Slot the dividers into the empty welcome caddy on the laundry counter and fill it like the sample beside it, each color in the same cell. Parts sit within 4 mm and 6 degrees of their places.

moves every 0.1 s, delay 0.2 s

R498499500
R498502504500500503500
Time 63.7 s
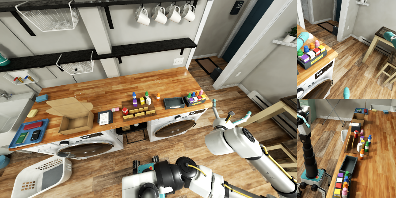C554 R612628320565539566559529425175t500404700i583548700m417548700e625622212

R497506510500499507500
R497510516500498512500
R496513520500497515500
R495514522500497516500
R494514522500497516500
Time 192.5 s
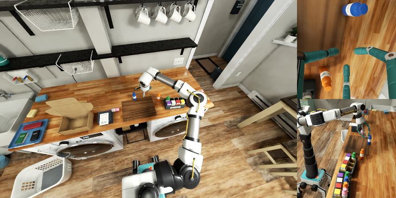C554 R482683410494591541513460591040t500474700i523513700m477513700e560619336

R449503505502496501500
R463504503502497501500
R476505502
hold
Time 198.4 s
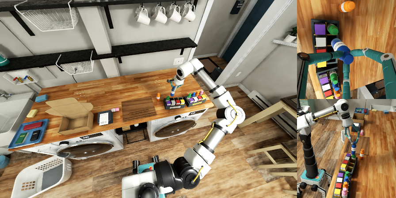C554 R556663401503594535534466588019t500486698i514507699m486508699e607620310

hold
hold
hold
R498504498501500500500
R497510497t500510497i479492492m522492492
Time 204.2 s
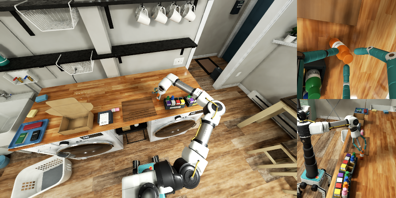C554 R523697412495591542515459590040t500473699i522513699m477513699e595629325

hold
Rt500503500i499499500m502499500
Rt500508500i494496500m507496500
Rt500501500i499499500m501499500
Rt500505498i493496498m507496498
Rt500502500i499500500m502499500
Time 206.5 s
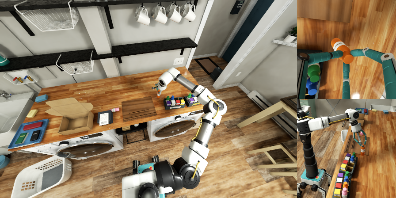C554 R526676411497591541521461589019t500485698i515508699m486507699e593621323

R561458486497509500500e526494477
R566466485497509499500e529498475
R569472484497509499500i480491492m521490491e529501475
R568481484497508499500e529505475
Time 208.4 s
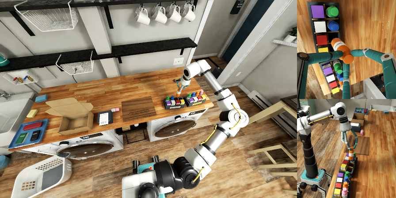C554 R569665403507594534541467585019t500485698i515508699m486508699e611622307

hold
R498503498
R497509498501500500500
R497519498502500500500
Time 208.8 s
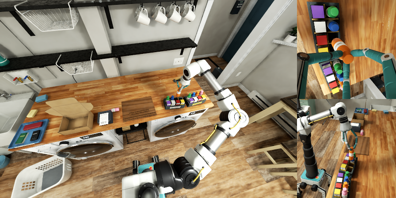C554 R569665403507594534541467585019t500485698i514508699m486508699e611622307

R497527498503500500500
R498533498
R498536498
R498535498
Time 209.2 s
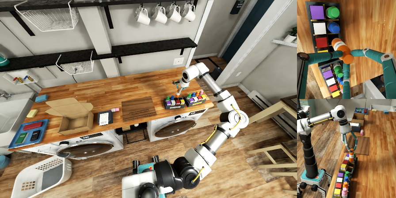C554 R568673403507593536541465584019t500485698i514508699m486508699e613626306

R498533498
R499532498e506511497
R499531498
R499531498
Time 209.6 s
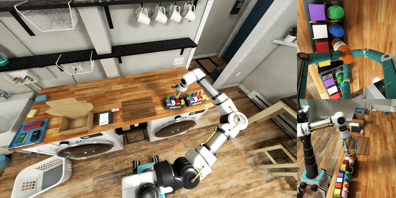C554 R568683403507593536541464584019t500485698i514508699m486508699e615630306

R499529498
R499523498
R499517498
hold
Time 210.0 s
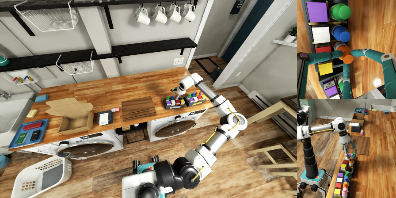C554 R568692402507593536541464584019t500485698i514508699m486508699e616633305

hold
hold
hold
hold
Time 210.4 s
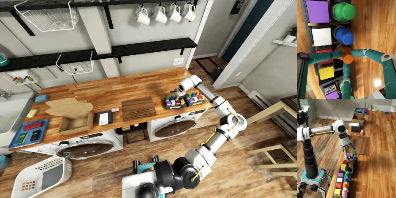C554 R568695402507593536541464584019t500485698i514508699m486508699e617633305

R499499499t500506498i489496496m511495496
R499500499t500500501i500500501m500500501
R499499499t500499500i501500500m499500500
R499498498t500498500i501501500m499501500
R499492498t500498499i501501499m499501499
R498485498t500497500i502501500m498501500
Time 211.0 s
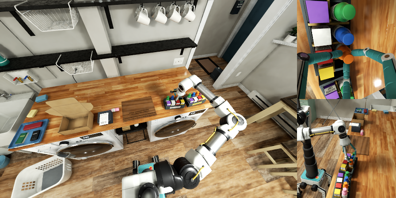C554 R568695403507593536541464584023t500483699i517510699m484509699e617634306

R496474498500499500500t500491501i507504500m492505500
R491469497500498500500t500485501i512507500m487507500
R473474496499496499500t500482501i515509500m484509500
R453484493498494498500t500487500i512507500m488507500e481486517
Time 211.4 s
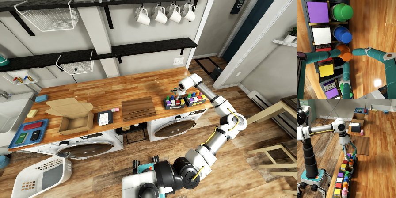C554 R567690402506593536541465584041t500473699i523514699m477513699e616632306

R435495490497493498500t500493500e474484523
R425501488497492498500e469485527
R422503487497491498500e466486528
R421504487498491499500e463488529
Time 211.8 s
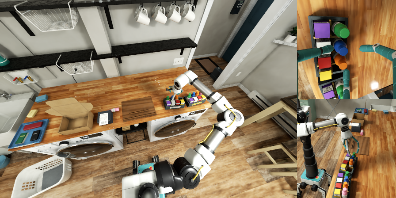C554 R552686400506594534534466587067t500460699i535520699m465520699e609627312

R421505487498491499500
R421506487498491499500
R421506487497491499500
R421506488497491499500
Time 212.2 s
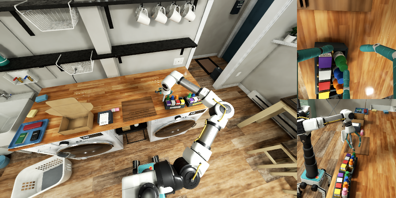C554 R528688397504594532526468591068t500460699i535520699m465520699e597623321

R421506488497491499500e447494527
R421506488498491499500e445495525
R421507487498491499500e443495522
R421506487498492499500
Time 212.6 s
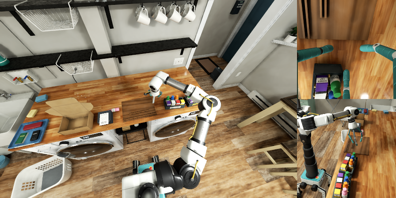C554 R502691393503596529515471594068t500460699i535520699m465520699e581620330

R421506487498491499500
R421506487498491499500
R421506487498491499500
R421506487498491500500
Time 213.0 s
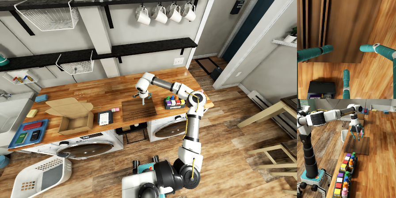C554 R479693390502596527506473596068t500460699i535520699m465520699e562619336

R421506487498491500500
R421507487498491500500
R421506487499491500500
R421507487499491500500e428511496
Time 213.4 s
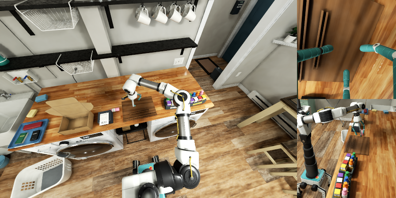C554 R455695386500597525497475597068t500460699i535520699m465520699e542622339

R421507487499491500500e428512491
R422509487498491500500
R424512488498491500500
R429514489499491500500
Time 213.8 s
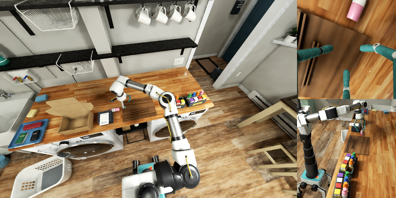C554 R434697383499597523489477597068t500460699i535520699m465520699e519625337

R439517490499492500500
R451517491500493500500
R467517493500494500500
R480514496
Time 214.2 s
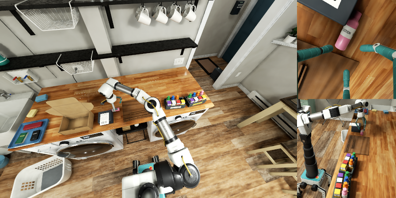C554 R414703381497598520480479596068t500460699i535520699m465520699e500632331

R491510497
hold
hold
hold
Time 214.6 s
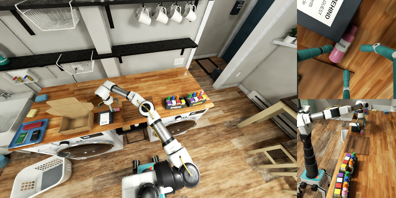C554 R410706380497598520477479595068t500460699i535520699m465520699e495636329

hold
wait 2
R502499499
hold
hold
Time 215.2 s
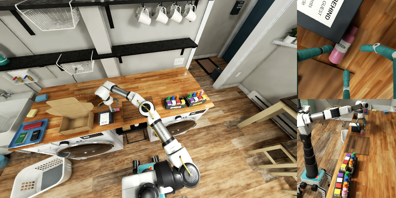C554 R410707380496598521477479595068t500460699i535520699m465520699e495636329

R501499499
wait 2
R501504500
R501509502
R501515502499500500500
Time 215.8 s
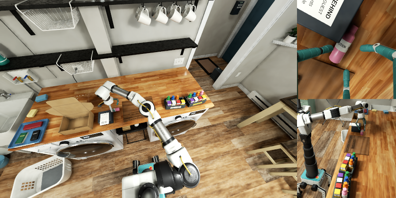C554 R411707380496598521477479595068t500460699i535520699m465520699e496636330

R501519501
R500521499
R500521498
R500519498
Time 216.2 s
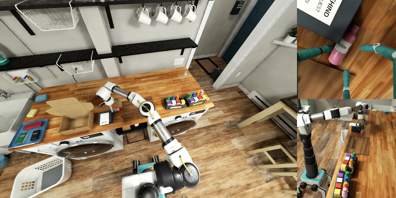C554 R411711381496598520477480595068t500460699i535520699m465520699e496639330

R500516499
R500510499
hold
hold
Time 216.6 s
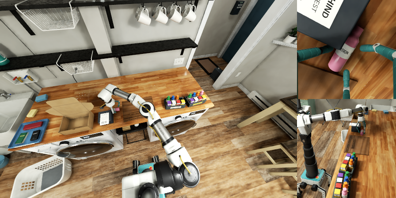C554 R411717381496598520477480595068t500460699i535520699m465520699e496641331

hold
hold
Rt500505500i496497500m505497500
Rt500511500i491494500m509495500
Ri490494500m509495500
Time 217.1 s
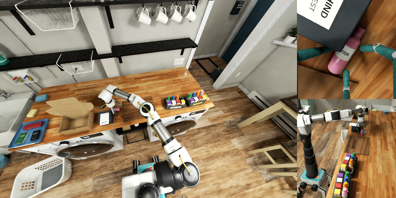C554 R411718381496598520477480595063t500463699i533519699m468519699e496642331

Rt500504499i494497499m505497499
Rt500509498i489494497m511493497
Rt500514496i484491495m517490495
R500496498i485491496
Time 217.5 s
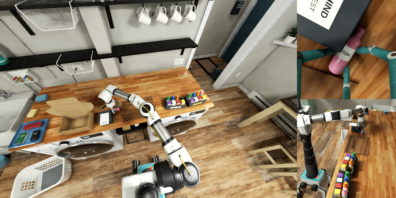C554 R411718381496598520477480595046t500470699i524515698m475515698e496642331

R500490498t500515497i488491497m513490497
R503482499t500513497i493492498m509491497
R508475500t500511498i497493499m504493499
R521475504t500508499i500495500m500495500
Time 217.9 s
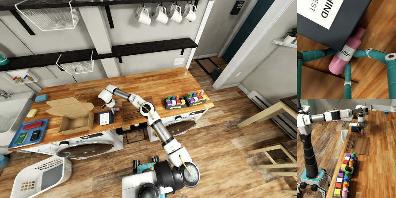C554 R411716381496598520477480595035t500471699i516513697m484514698e496641331

R539480508t500506499i503497500m497496500
R555488513t500504500i504498501m496497501
R566492516t500504500i505499501m495497501
R571496516t500503500i505499501m495498501
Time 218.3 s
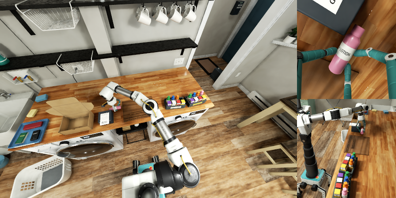C554 R420710383496598520477480595038t500471699i518514698m482514698e506636335

R573496516t500503499i504499500m497500500
R573497516t500502499i503500500m498501500
R572498516m498501500e567493508
R571499516t500503499i497498499m502498499
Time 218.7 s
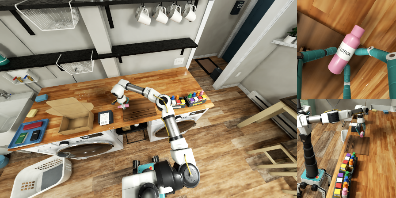C554 R444709389496598520477479595043t500470699i523515699m478515699e527633341

R571499515t500507499i493494499m509495498
R569500515500500500500t500510498i490493497m511492497
R566501515t500498501i504501501m495501501
R559503513
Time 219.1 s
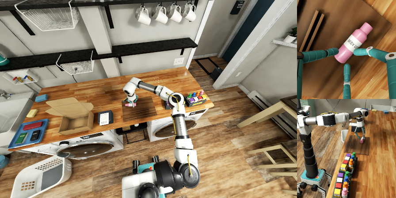C554 R463709393496598520477479595028t500477698i517510697m485510697e547631342

R547503510
R530503506i503502501
hold
hold
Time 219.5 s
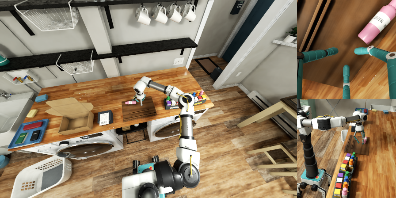C554 R479710398495598520477479595043t500472699i524514699m476514699e560632340

hold
hold
hold
R498497499500502500500t500501500i499499500
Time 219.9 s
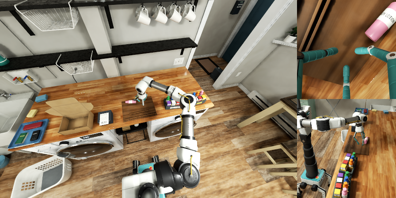C554 R480711398496598520477479595043t500472699i524514699m476514699e561632340

R497495499500505501500t500502500i498498500m502499500
R493493499500510501500t500507499i492495498m508496499
R489491499500515501500t500501500i499500500m501500500
R483491499500520502500t500506499i493496499m506496499
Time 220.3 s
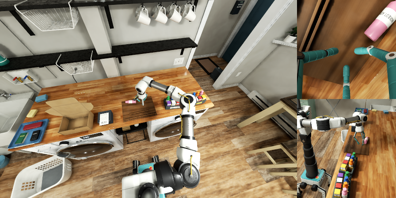C554 R479710398496598520481479596038t500475699i521512699m478513699e560632340

R479491500500523502500t500498501i503502501m497501501
R476492500500525502500
R475492501500526502500
R474493500500527502500t500499500
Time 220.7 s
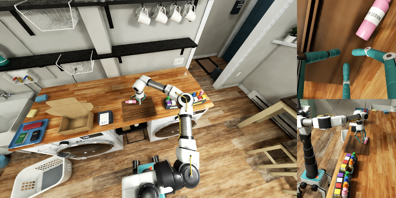C554 R474707398499598520503480598035t500476700i520512699m479512699e553630341

R474493500500527502500
R474493500501527502500
R473493501502526502500
R473494501502526502500
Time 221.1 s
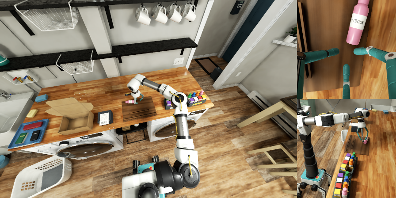C554 R466705399503598520534480592038t500475700i522513699m478512699e543630341

R472494501502526503500
R472494500502526503500
R472494500502527503500
R472495500502527502500
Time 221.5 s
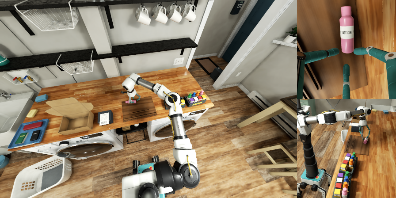C554 R459704400505598521555480581038t500475700i522513699m478512699e533629341

R472495500503526502500
R472496500503526502500
R473496500503526502500
R473496500503526503500
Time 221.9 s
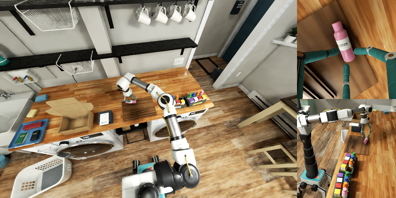C554 R452703400509597521576480562038t500475700i522513699m478512699e522630339

R473496501504526503500
R474497500504526502500
R475497500504526502500
R476498500504525502500
